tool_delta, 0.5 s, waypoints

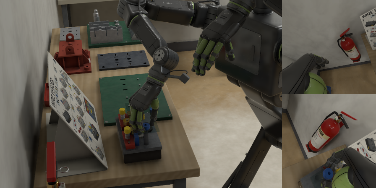R -13 775 1231, 0 100 2, -75 1 -66, 30, tips 15 24 124, 24 69 125, 6 70 125, -10 40 66, -21 39 59. L 169 488 1066, 0 100 0, 85 0 53, 96, tips 15 12 123, 21 -106 124, 4 -106 125, -13 -107 122, -28 -104 102. Base. Camera 1766, -2 47 88, 100 4 0

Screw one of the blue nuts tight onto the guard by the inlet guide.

R498500499498500437501t500500500i500500500m500500500r500500500l500500500 L500500500 B500500500
